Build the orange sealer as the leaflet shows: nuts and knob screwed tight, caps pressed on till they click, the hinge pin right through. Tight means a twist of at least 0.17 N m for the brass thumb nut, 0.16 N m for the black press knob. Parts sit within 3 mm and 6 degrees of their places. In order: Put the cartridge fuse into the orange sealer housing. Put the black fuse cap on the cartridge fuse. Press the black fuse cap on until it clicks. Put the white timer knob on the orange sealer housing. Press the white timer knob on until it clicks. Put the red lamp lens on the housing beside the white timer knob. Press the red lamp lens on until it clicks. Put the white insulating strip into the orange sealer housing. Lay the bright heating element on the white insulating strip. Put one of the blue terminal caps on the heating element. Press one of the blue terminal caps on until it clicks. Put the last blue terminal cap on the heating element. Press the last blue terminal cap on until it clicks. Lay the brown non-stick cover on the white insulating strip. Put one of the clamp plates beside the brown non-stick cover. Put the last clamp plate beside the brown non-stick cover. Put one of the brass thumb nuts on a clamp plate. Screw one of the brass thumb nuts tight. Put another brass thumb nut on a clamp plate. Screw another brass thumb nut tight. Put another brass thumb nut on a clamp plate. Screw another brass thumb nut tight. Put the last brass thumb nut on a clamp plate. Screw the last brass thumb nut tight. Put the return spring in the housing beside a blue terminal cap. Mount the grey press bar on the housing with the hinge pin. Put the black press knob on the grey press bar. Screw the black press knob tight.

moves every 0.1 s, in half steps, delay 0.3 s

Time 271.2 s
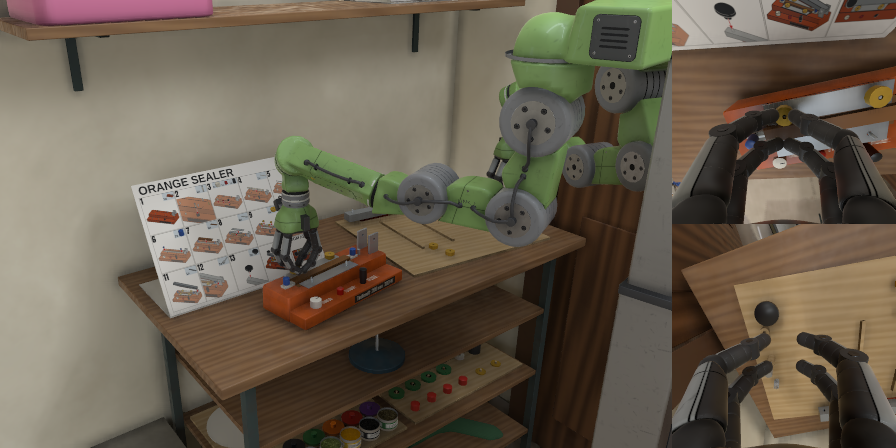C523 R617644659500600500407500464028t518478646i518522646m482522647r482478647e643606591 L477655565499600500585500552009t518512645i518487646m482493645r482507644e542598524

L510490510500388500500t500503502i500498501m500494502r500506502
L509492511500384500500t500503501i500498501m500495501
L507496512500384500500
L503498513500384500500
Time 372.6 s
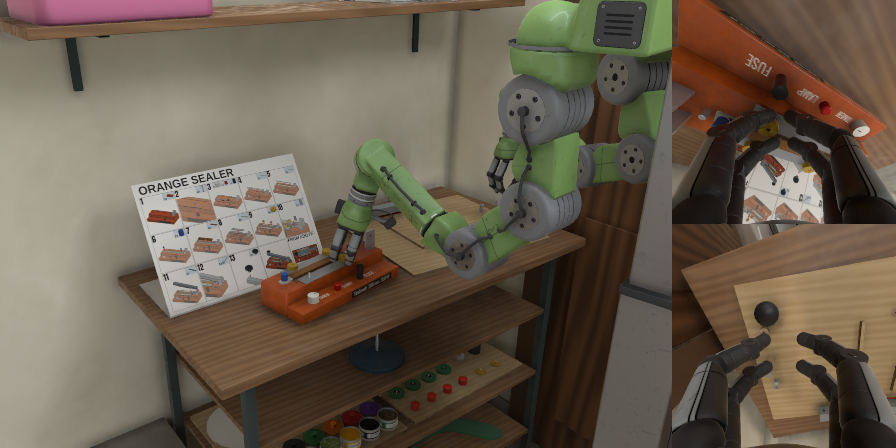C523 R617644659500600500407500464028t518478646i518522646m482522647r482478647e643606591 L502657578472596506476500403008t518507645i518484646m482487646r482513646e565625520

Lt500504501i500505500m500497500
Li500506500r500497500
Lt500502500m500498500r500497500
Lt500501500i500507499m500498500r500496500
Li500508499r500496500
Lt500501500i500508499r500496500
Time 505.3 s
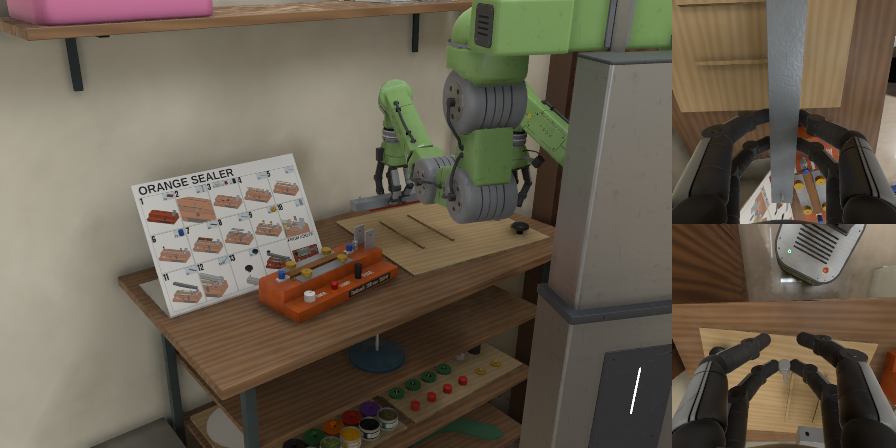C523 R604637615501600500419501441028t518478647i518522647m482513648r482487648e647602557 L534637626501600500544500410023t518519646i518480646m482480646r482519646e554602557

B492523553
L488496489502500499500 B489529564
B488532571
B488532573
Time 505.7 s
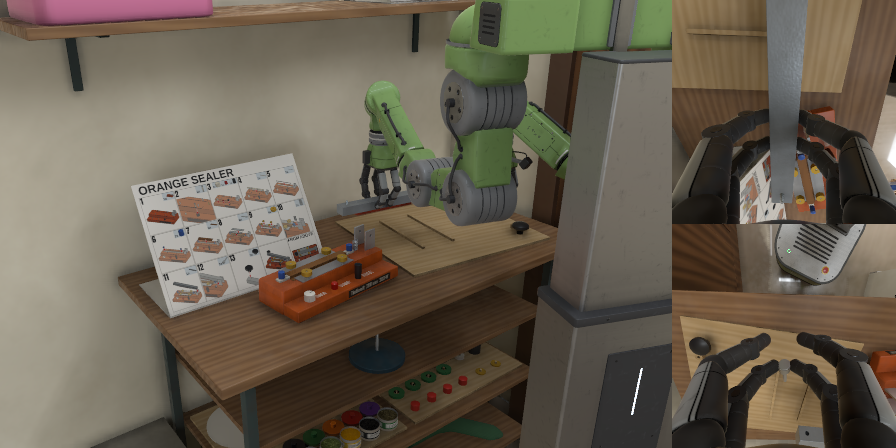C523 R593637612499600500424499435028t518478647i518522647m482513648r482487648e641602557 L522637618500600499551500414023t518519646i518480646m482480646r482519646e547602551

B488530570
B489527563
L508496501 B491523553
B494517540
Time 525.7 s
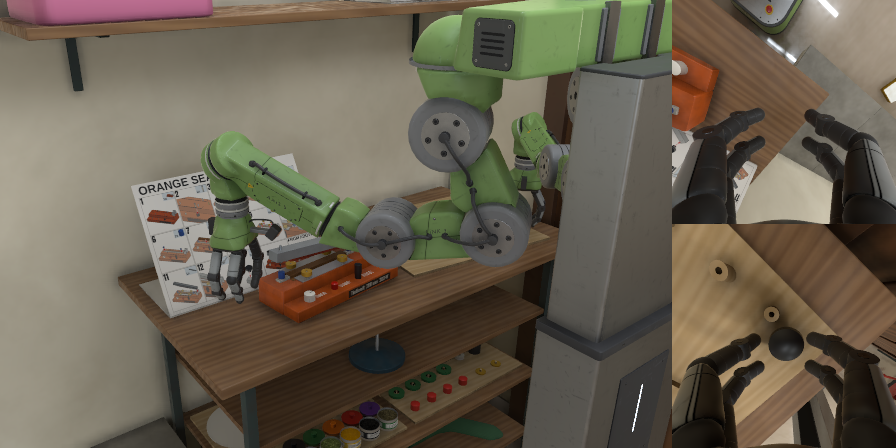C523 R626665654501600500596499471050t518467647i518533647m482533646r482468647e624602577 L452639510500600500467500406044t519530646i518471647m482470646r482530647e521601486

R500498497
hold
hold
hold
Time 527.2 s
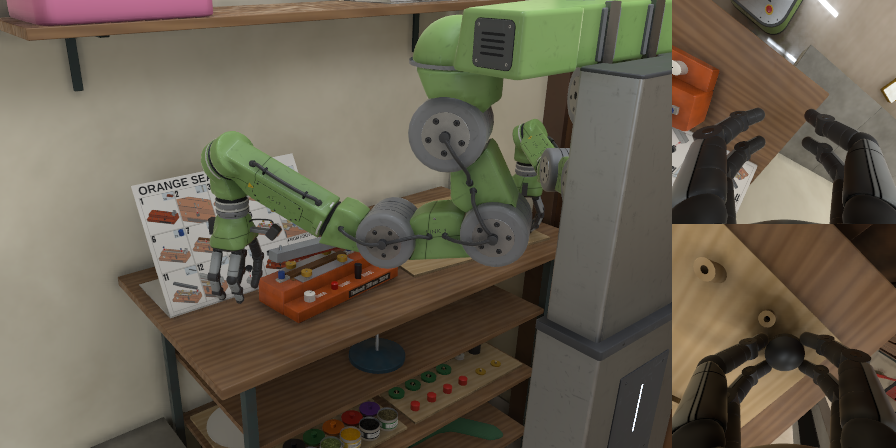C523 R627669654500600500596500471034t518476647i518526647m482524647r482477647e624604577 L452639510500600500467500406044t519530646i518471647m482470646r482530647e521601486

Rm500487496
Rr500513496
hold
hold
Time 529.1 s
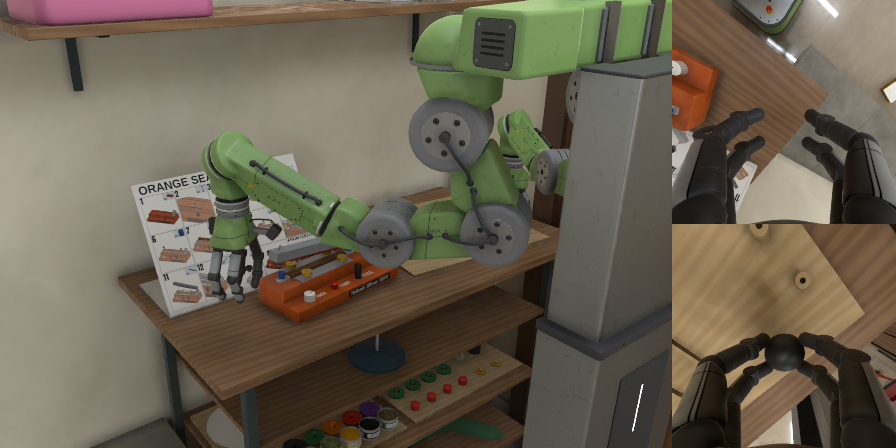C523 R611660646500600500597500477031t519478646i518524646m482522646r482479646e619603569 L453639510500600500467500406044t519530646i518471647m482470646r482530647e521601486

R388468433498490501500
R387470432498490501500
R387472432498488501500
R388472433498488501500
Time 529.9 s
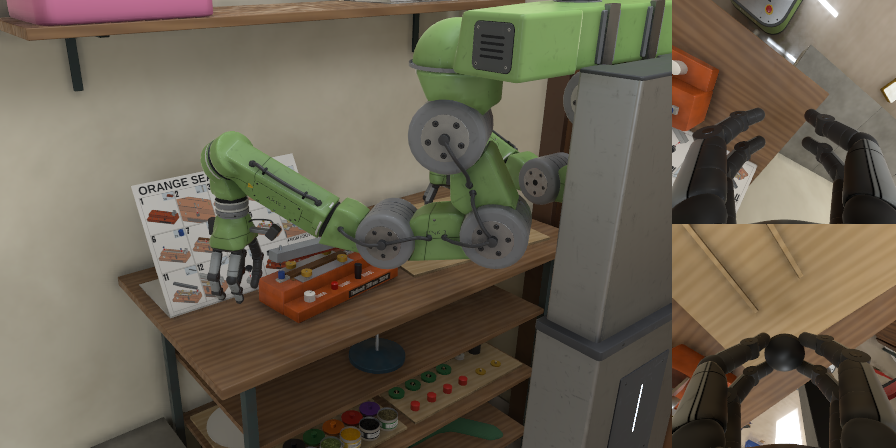C523 R565648618501600501600499491030t519478646i518524646m482522646r482479646e608602556 L452639510500600500467500406044t519530646i518471647m482470646r482530647e521602486

R388472433498490501500
R388474433500488503500
R388476433500488503500
R388476433500490503500
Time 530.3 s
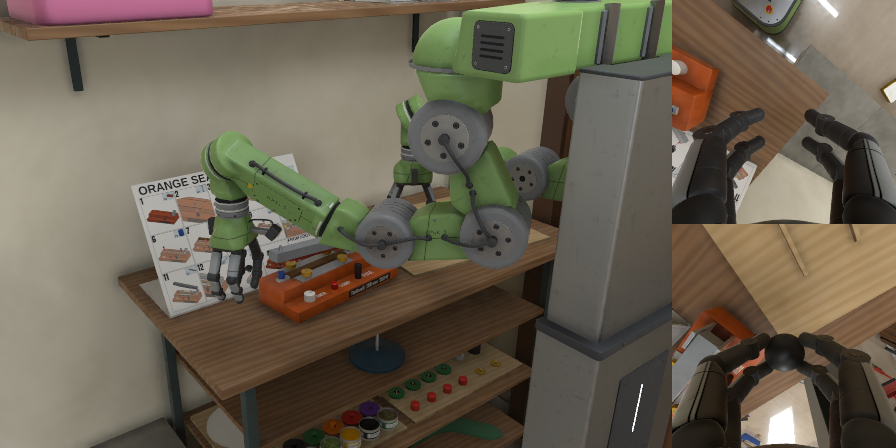C523 R542642605501600501600499498030t519478646i518524646m482522646r482479646e598599556 L452639510500600500467500406044t519530646i518471647m482470646r482530647e521602486

R387476432500490503500
R387476432500490503500
R388476433500490503500
R388478433500490503500
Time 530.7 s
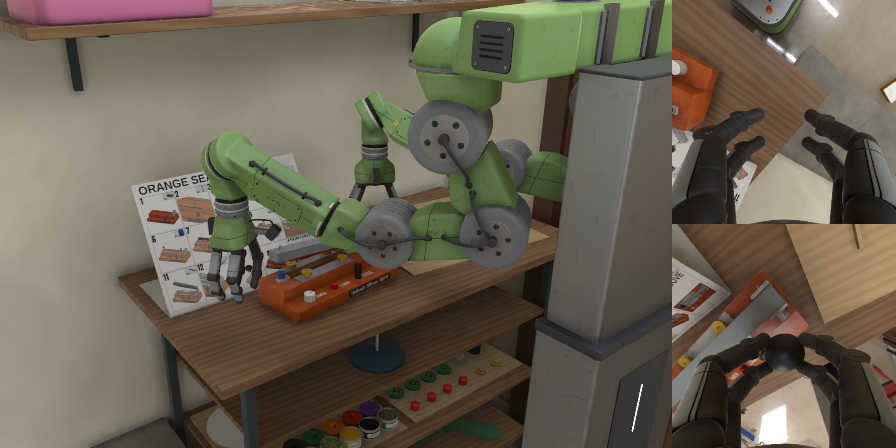C523 R518638591501600500600499506030t519478646i518524646m482522646r482479646e584595556 L452639510500600500467500406044t519530646i518471647m482470646r482530647e521602486

R388478433500488503500
R388478433498490504500
R392482435498490507500
R413494449493492513500
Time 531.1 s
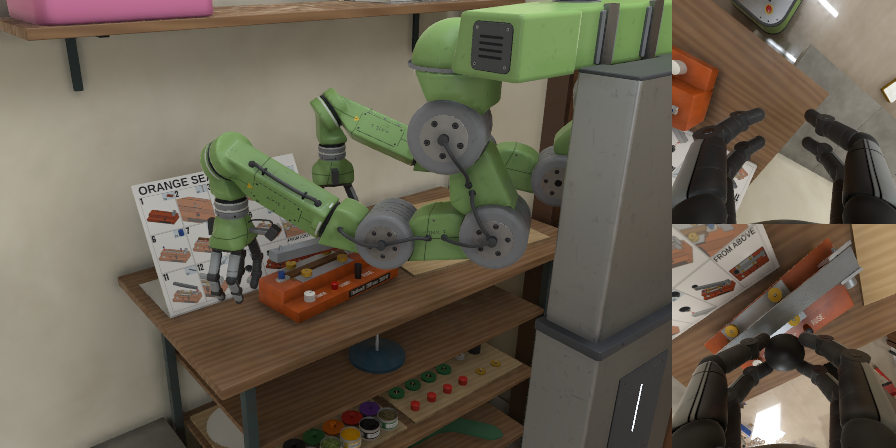C523 R494633577502600500599498513030t519478646i518524646m482522646r482479646e565588554 L452639510500600500467500406044t519530646i518471647m482470646r482530647e521602486

R441506465487494518500
R472508484490496516500
R492502496
Rt499511496i501483495m501485495r501515495
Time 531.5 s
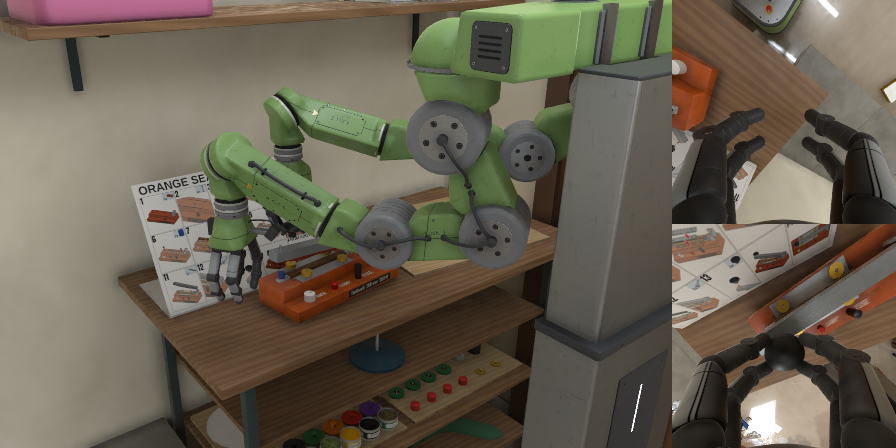C523 R472631564500600498598501521030t519478646i518524646m482522646r482479646e548578551 L452639510500600500467500406044t519530646i518471647m482470646r482530647e521602486

Rt499509497i501486496m501488496r501512496
Ri501486496m501488496r501512496
Ri501486496m501488496r501512496
R506498501i501486496m501488496r501512496
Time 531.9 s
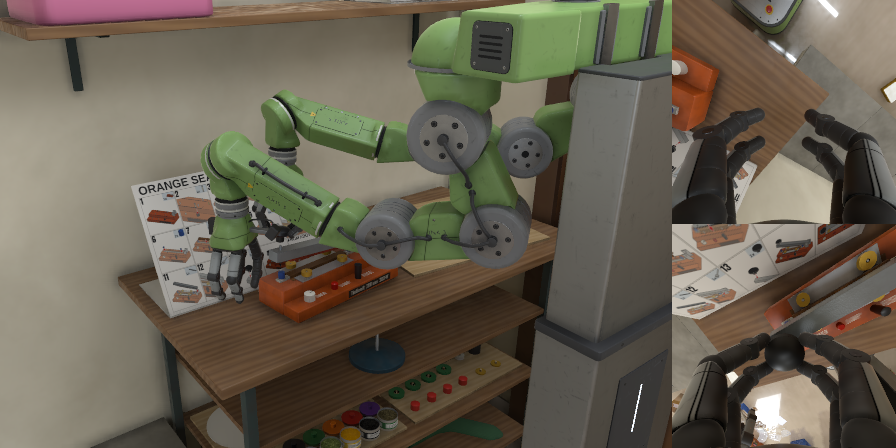C523 R468632562493600493597508522030t519478646i518524646m482522646r482479646e548579551 L452639510500600500467500406044t519530646i518471647m482470646r482530647e522601486

Ri501486496m501488496r501512496
R506498501i501486496m501488496r501512496
Ri501486496m501488496r501512496
Ri501486496m501488496r501512496
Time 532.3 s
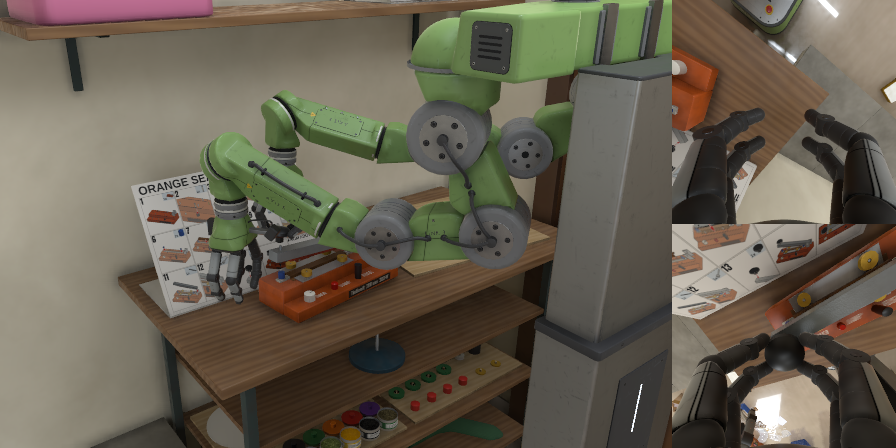C523 R468632562493600493597508522031t519478646i518524646m482522646r482479646e548580551 L452639510500600500467500406044t519530646i518471647m482470646r482530647e521601486

Ri501486496m501488496r501512496
Ri501486496m501488496r501512496
Ri501486496m501488496r501512496
Ri501486496m501488496r501512496
Ri501486496m501488496r501512496
Ri501486496m501488496r501512496
Ri501486496m501488496r501512496
Ri501486496m501488496r501512496
R504498499501476502500i501486496m501488496r501512496
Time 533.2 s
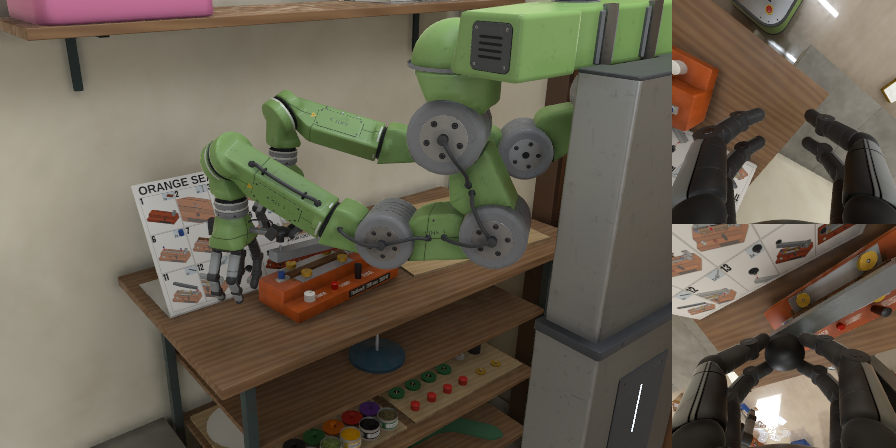C523 R468632562493600493597508522031t519478646i518524646m482522646r482479646e548580551 L452639510500600500467500406044t519530646i518471647m482470646r482530647e521601486

R504500499504436505500i501486496m501488496r501512496
R506500501506404508500i501484495m501487496r501513496e500500500 Le498498501
R507500499508394507500t499511496i501482494m501485495r501515495
R504500499508392507500t499513496i501481494m501483494r501517494
R503500498509392508500i501480493m501482493r501518493
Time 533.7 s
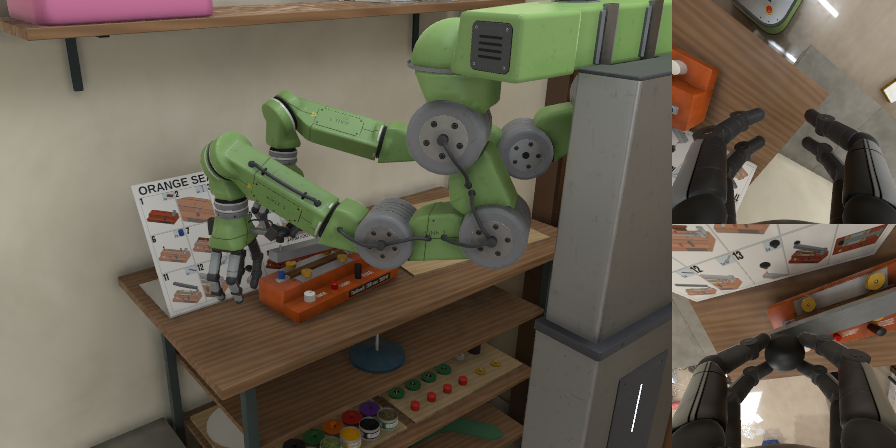C523 R468632562493600493586510550031t519478646i518524646m482522646r482479646e548579551 L452639510500600500467500406044t519530646i518471647m482470646r482530647e521601486

R504502499507392509500t500513495i501480493m501482493r501518493
R506500501506392508500i501480493m501482494r501518494
R504498502505414506500i501480493m501482494r501518494
R503498500502456503500i501480493m501482494r501518494
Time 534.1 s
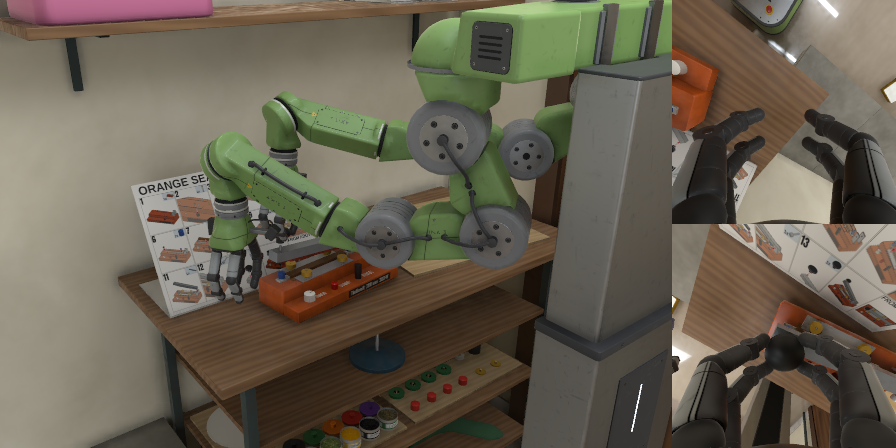C523 R468633562493600494526508596030t518478646i518524646m482522646r482479646e549578551 L452639510500600500467500406044t519530646i518471647m482470646r482530647e522601486

R504500499501488502500i501480493m501482494r501518494
Ri501480493m501482494r501518494
Ri501480493m501482494r501518494
Ri501480493m501482494r501518494
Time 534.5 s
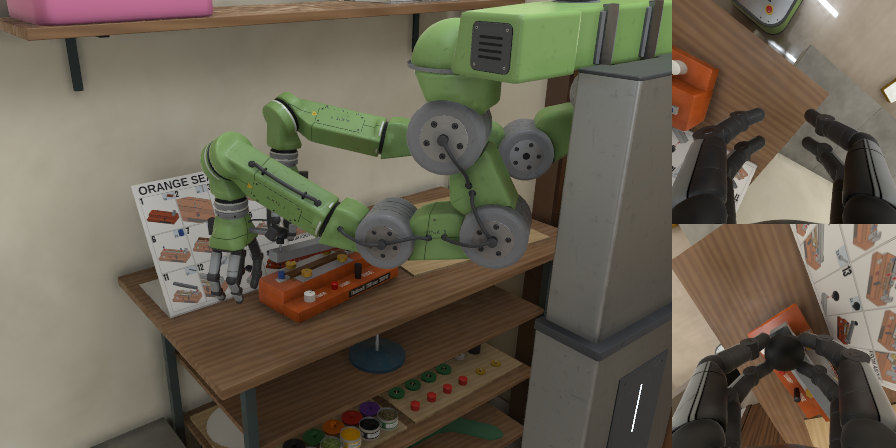C523 R469633562493599493478505597030t519478646i518524646m482522646r482479646e549576551 L452639510500600500467500406044t519530646i518471647m482470646r482530647e522601486

Ri501480493m501482494r502518494
Ri502480493m502482494r502518494
R503500500i502480493m502482494r502518494
R502502499i502480493m502482494r502518494
R502502499i502480494m502482494r502518494
R504502499i502480494m502482494r502518494
R504502499i502480494m502482494r502518494
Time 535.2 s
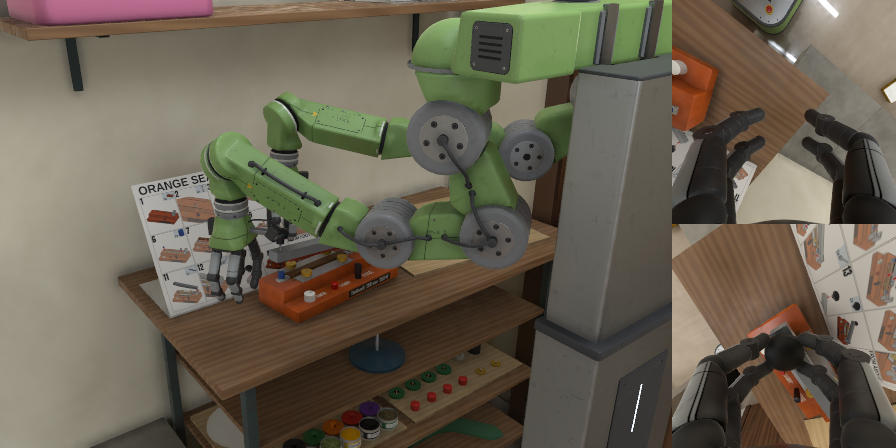C523 R469633562493599493478505597030t519478646i518524646m482522646r482479646e549576551 L452639510500600500467500406044t519530646i518471647m482470646r482530647e522601486

R506502501i502480493m502482494r502518494
R504500499i502480493m502482494r502518494
R504502499i502480493m502482494r502518494
Ri502480493m502482494r502518494
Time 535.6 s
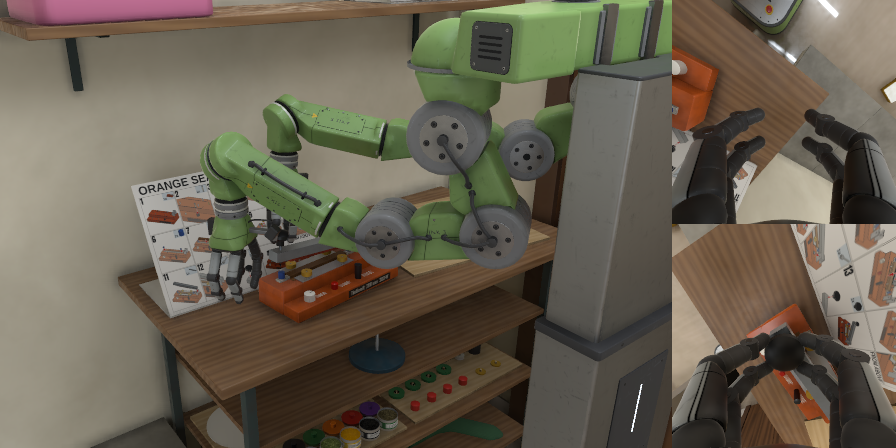C523 R469634562493599493478505597030t519478646i518524646m482522646r482479646e549577551 L452639510500600500467500406044t519530646i518471647m482470646r482530647e522601486

R502502499i502480493m502482494r502518494
R502502499i502480493m502482494r502518494
Rt499509497i502486495m502488496r502512496
R504500499i502486495m502488496r502512496
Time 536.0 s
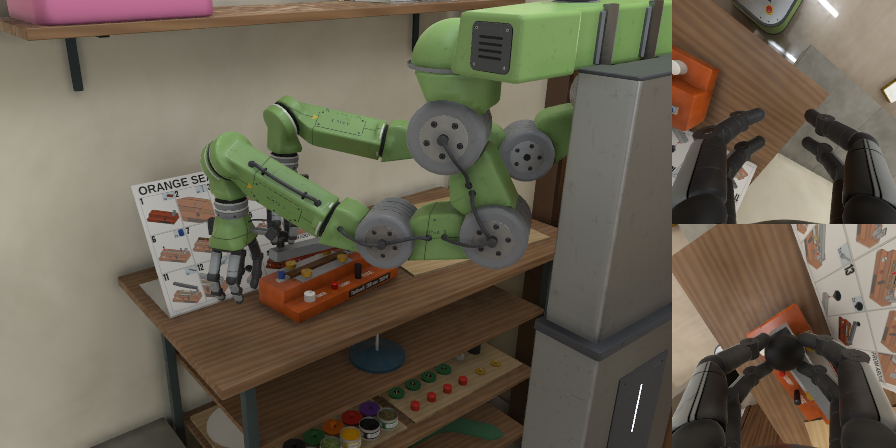C523 R469635562493599493478505597030t519478646i518524646m482522646r482479646e549577551 L452639510500600500467500406044t519530646i518471647m482470646r482530647e522601486

Ri502486496m502488496r502512496
Ri502486496m502488496r502512496
Ri502486496m502488496r502512496
Ri502486496m502488496r502512496
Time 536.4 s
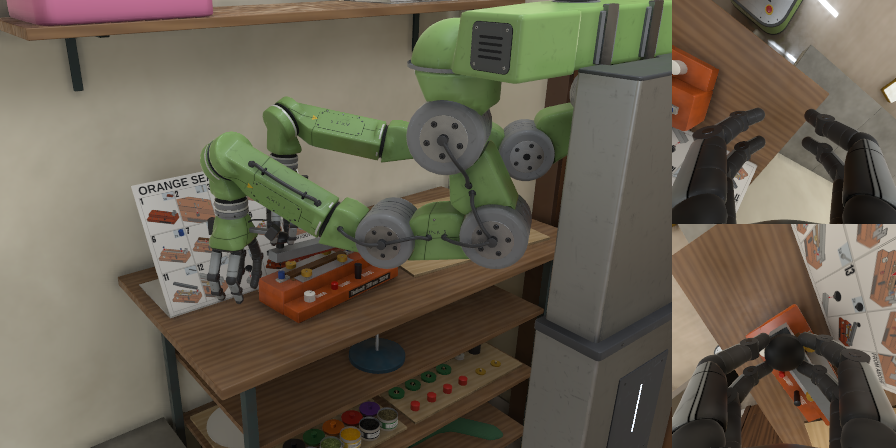C523 R468636562493599493478505597030t519478646i518524646m482522646r482479646e549577551 L452639510500600500467500406044t519530646i518471647m482470646r482530647e522601486

Ri502486496m502488496r502512496
R503498500499526498500t499508498i502487496m502489496r502511496
R502502499495572494500t499507498i502487497m502489497r502511497
R502502499492608493500i502487497m502489497r502511497
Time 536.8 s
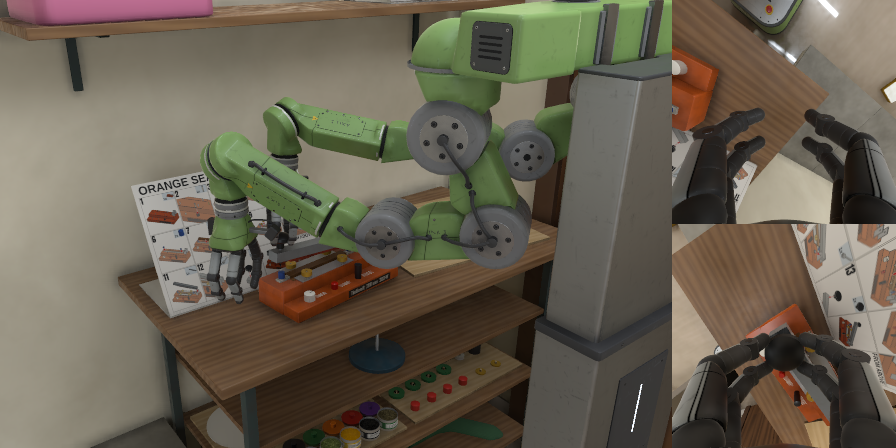C523 R469636562493599493478505597030t519478646i518524646m482522646r482479646e549577551 L452639510500600500467500406044t519530646i518471647m482470646r482530647e522601486

R503500498491620492500t499509497i502486496m502488496r502512496
R504500499491624492500t500510497i502484495m502486495r502514495
R503498498491624492500i502484495m502486495r502514495
R503500498491624492500i502484495m502486496r502514495
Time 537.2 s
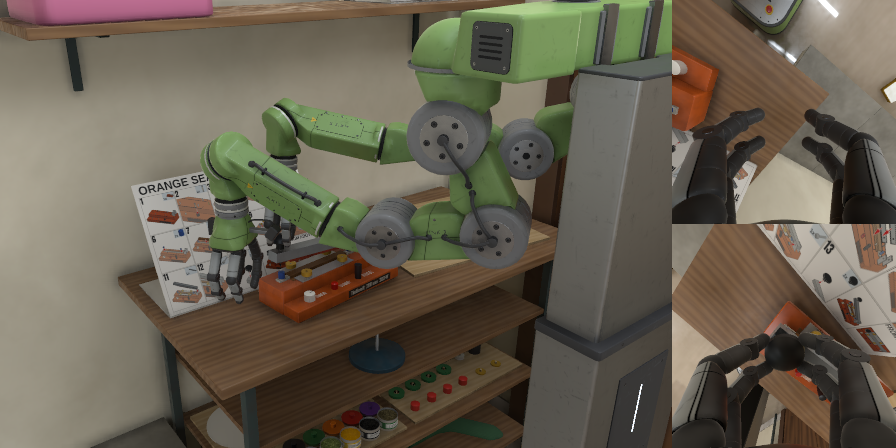C523 R468636562493600493521508597031t518477646i518524646m482523646r482479647e549579551 L452639510500600500467500406044t519530646i518471647m482470646r482530647e522601486

R503498498491622492500t499510497i502485495m502487496r502514495
R503498500491622492500i502485495m502487496r502514495
R504498499491622492500i502485495m502487496r502514495
R503498500491622492500i502485495m502487496r502514495
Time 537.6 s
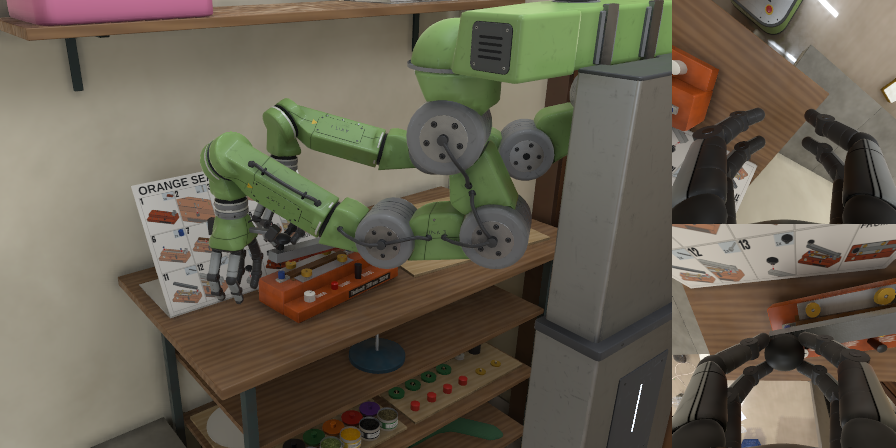C523 R468636562493599493589510544030t519478646i518524646m482522646r482479646e548583551 L452639510500600500467500406044t519530646i518471647m482470646r482530647e522601486

R502498499491622492500i502485495m502487496r502514495
R503498500491622492500i502485495m502487496r502514495
R504498499490624490500i502485496m502487496r502513496
R504498499491624492500i502485496m502487496r502514496
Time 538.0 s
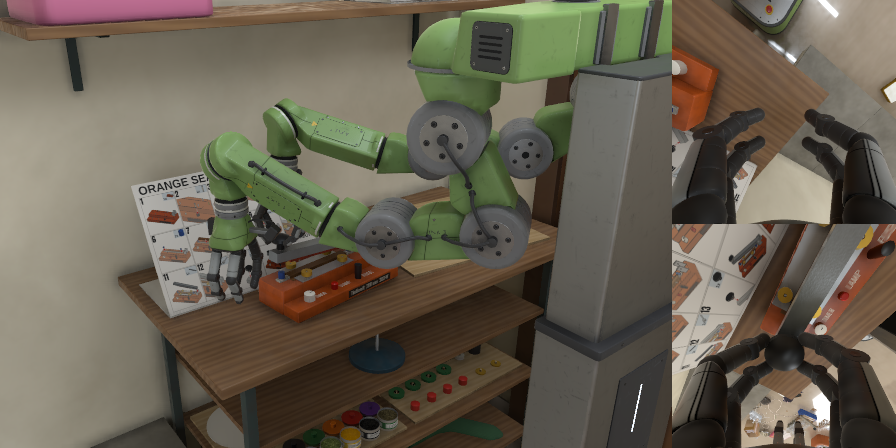C523 R468636562493600493591504459030t518478646i518524646m482522646r482479646e548586551 L452639510500600500467500406044t519530646i518471647m482470646r482530647e522601486

R503498500491624492500i502485495m502487496r502514495
R502500499491622492500i502485495m502487496r502514495
R503498500491622492500i502485495m502487496r502514495
R504498499491622492500i502485495m502487496r502514495
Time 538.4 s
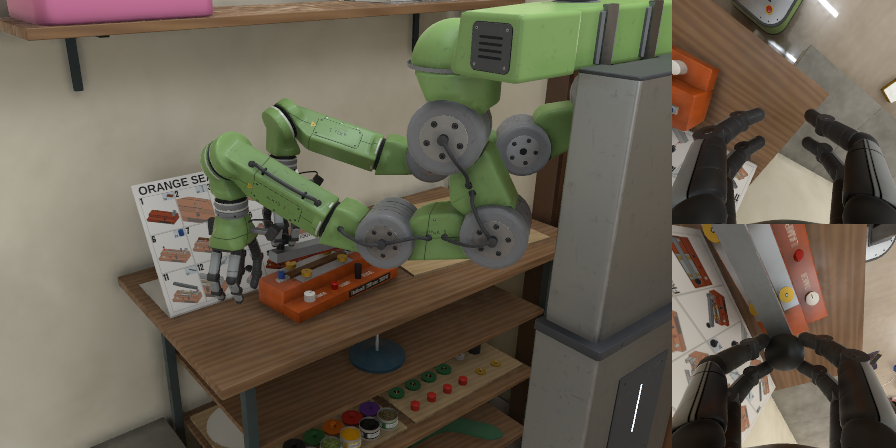C523 R468636562493600493526495403030t518478646i518524646m482522646r482479647e547587551 L452639510500600500467500406044t519530646i518471647m482470646r482530647e522601486

R504498499489622493500i502485495m502487496r502514495
R504498499492624493500i502485495m502487496r502514495
R503498498491624492500i502485495m502487496r502514495
R503498498491624492500i502485495m502487496r502514495
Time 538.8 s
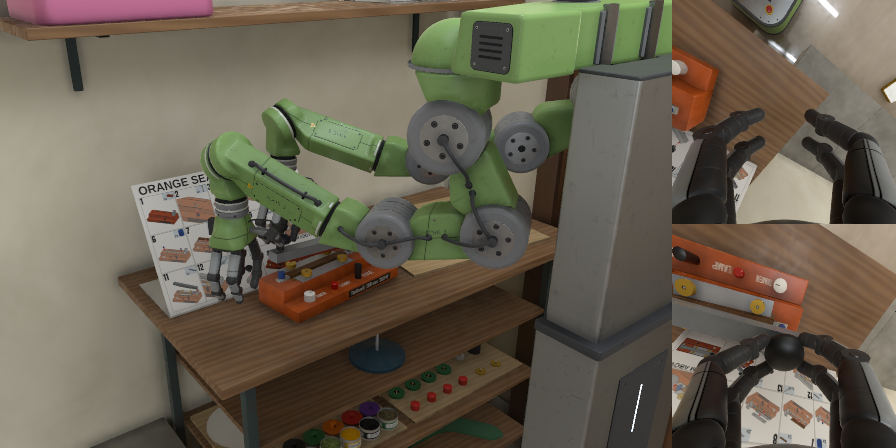C523 R468637562493600493442491419030t518478646i518524646m482522646r482479646e547588551 L452639510500600500467500406044t519530646i518471647m482470646r482530647e522601486

R504498499491622492500i502485495m502487496r502514495
R503498498491622492500i502486496m502487496r502514495
R503498498492622493500i502485496m502487496r502514495
R504498499493596495500i502486496m502487496r502514495
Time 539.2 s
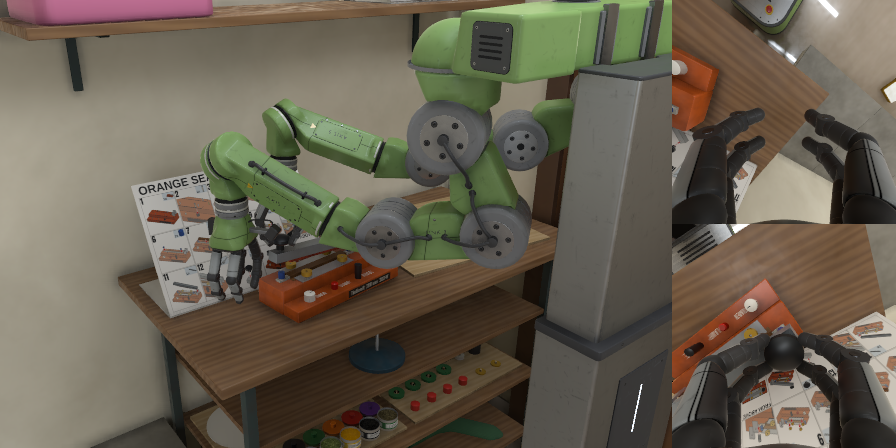C523 R468637562493600493400493495030t518477646i518523646m482522646r482479647e547589551 L452639510500600500467500406044t519530646i518471647m482470646r482530647e522601486

R503498498496550498500i502485495m502487496r502514495
Ri502485495m502487496r502514495
Rt499506498i502490497m502492497r502509497
Rt499507498i502488497m502490497r502511497
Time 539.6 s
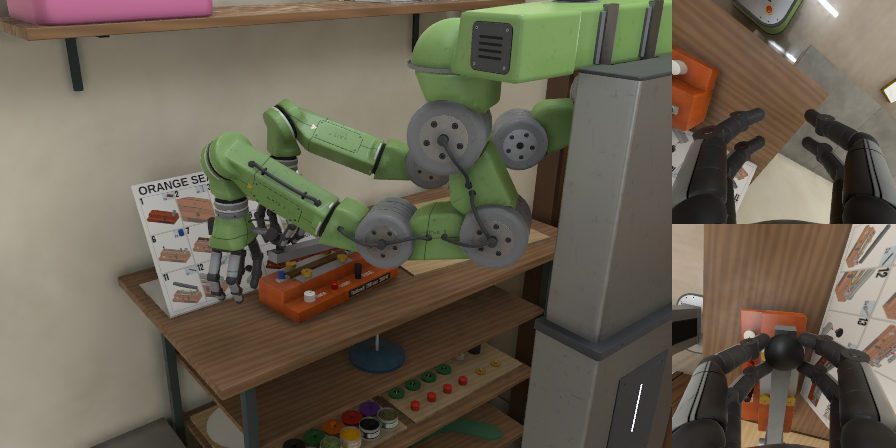C523 R468637562493600493428500569030t518478646i518524646m482522646r482479646e547590551 L452639510500600500467500406044t519530646i518471647m482470646r482530647e522601486

Rt500504499i501494499m501495499r501506499
R502498499500498500500t500501500i500499500m500499500r500501500
R502498499500496500500t500499500i500501500m500501500r500499500
R503496498501494502500t500498500i500501500m500501500r500499500
R503498498504468502500t500498500i500502500m500502500r500498500
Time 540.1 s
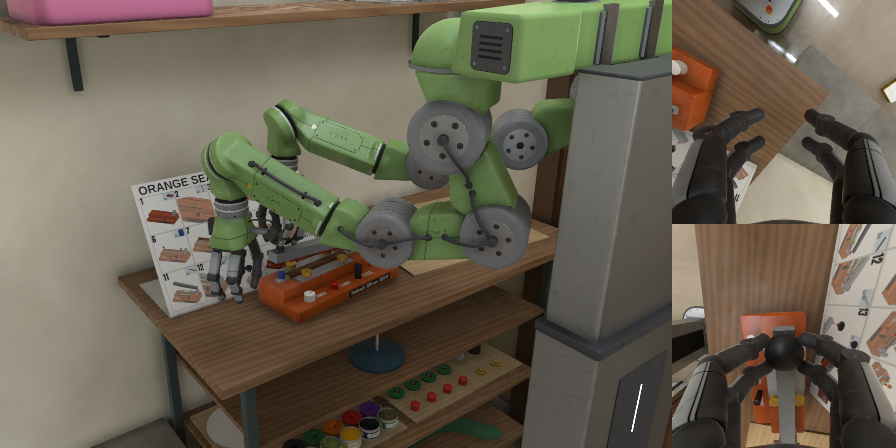C523 R468637562493599493433500574031t518477646i518524646m482522646r482479647e547591551 L452639510500600500467500406044t519530646i518471647m482470646r482530647e522601486

R503498498507424505500t500497500i500503500m500503500r500498500
R502498499508390507500t500497500i500504500m500504500r500496500
R504500499509378508500i500502500m500504500r500497499
R506498501507378509500m500502500
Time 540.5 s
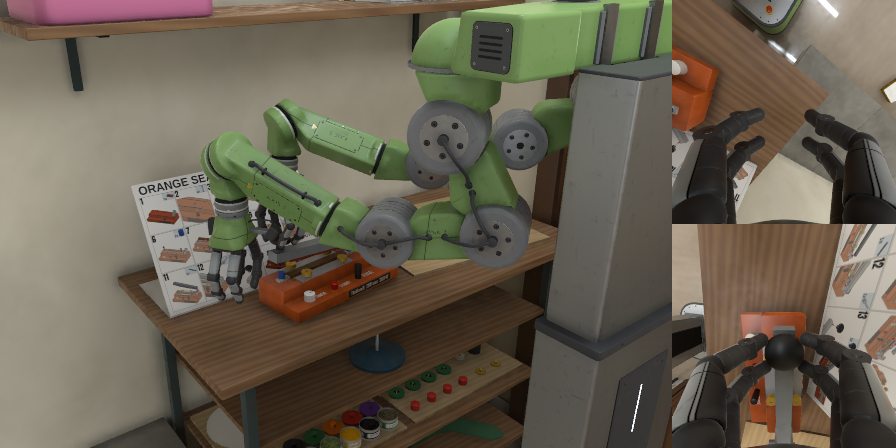C523 R468637562493600493426499567035t519475647i518526647m482524646r482476647e547590551 L452639510500600500467500406044t519530646i518471647m482470646r482530647e522601486

R506498501507378509500m500500499r500500499
R503498500509378508500m500499500r500499500
R504498499509378508500m500500501
R504498499509378508500t500499500m500501501
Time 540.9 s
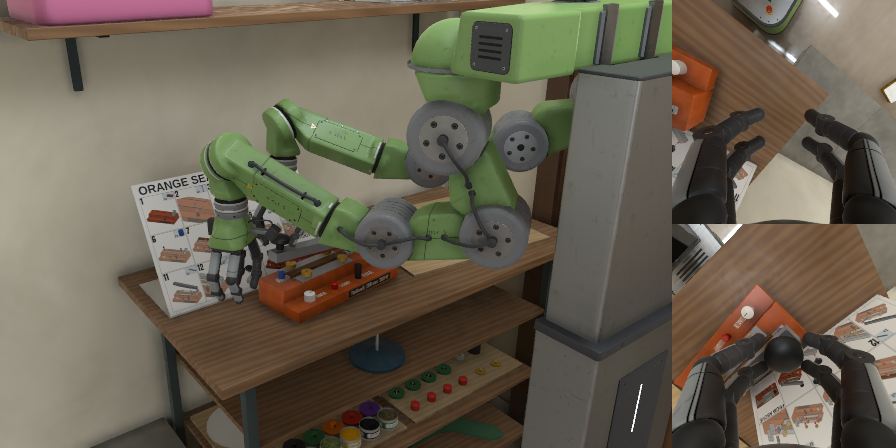C523 R468637562493600493401492491041t519472647i518529647m482528646r482473646e547590551 L452639510500600500467500406044t519530646i518471647m482470646r482530647e522601486

R504500499509378508500r500499500
R503498500510376510500
R503496500510376510500
R504498499509378508500
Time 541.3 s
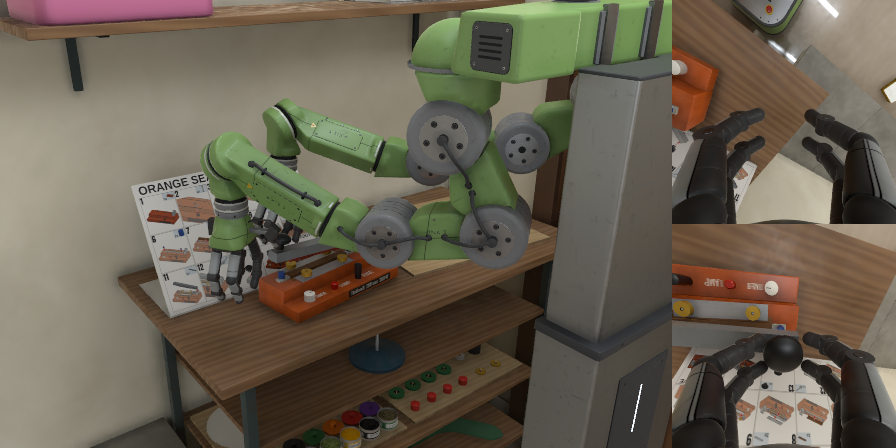C523 R468636562493600493444490418041t519472647i518529647m482528647r482472646e547588551 L452639510500600500467500406044t519530646i518471647m482470646r482530647e522601486

R504500499509378508500
R504498499509378508500
R504498499509378508500
R503498498509378508500
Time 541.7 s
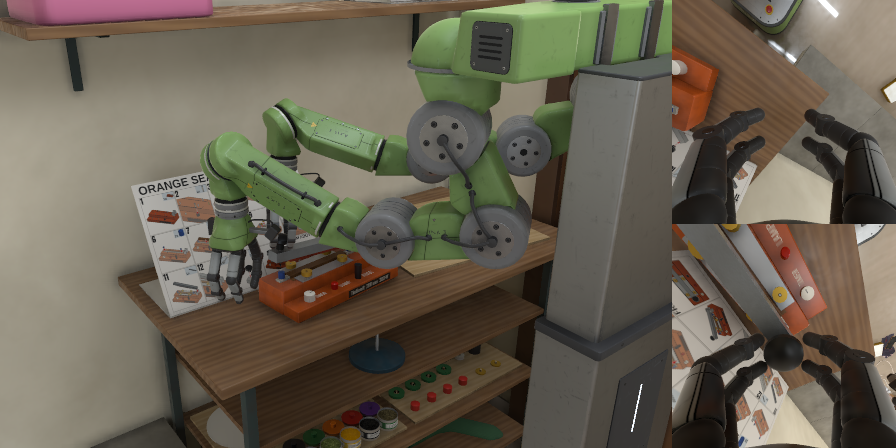C523 R468637562493600493529496404042t519471647i518529647m482529647r482471646e548587551 L452639510500600500467500406044t519530646i518471647m482470646r482530647e522601486

R504498499509378508500
R504496499507376509500
R503498500507378509500
R503498500510378510500
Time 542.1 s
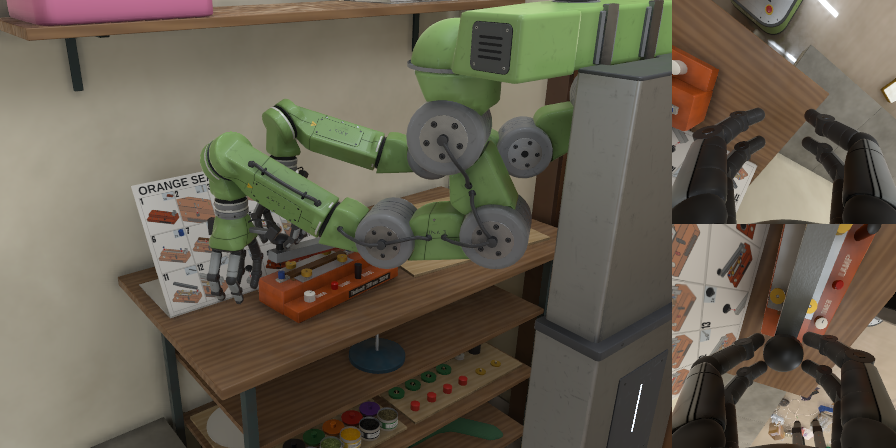C523 R468637562493600493592504461042t519471647i518529647m482529647r482471646e548585551 L452639510500600500467500406044t519530646i518471647m482470646r482530647e522601486

R504498499510378510500
R504498499509378508500
R504498499509378508500
R503498500507376509500
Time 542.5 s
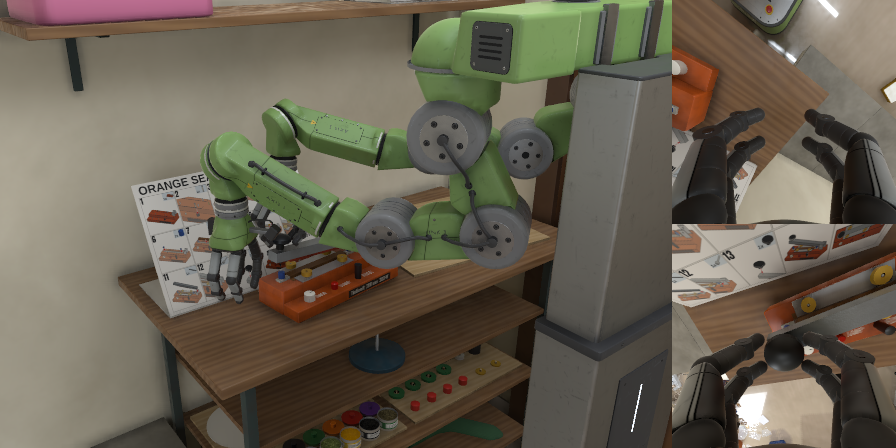C523 R468637562493600493588509547042t519471647i518529647m482529647r482471646e548582551 L452639510500600500467500406044t519530646i518471647m482470646r482530647e522601486

R504500499509376508500
R503496500508404507500
R504498499502452503500
R504498499
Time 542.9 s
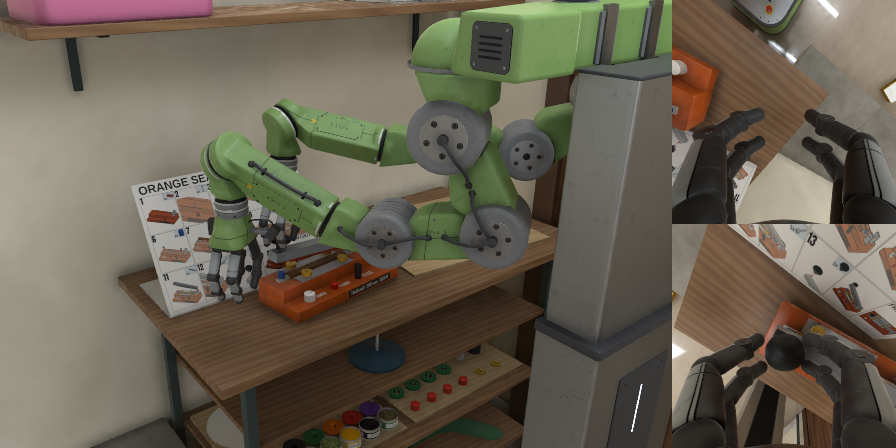C523 R468637562493600493519508598042t519471647i518529647m482529647r482471646e549579551 L452639510500600500467500406044t519530646i518471647m482470646r482530647e522601486

R504498499500498500500
hold
hold
R504498499500504500500t500505500i500495500m500495500r500504500
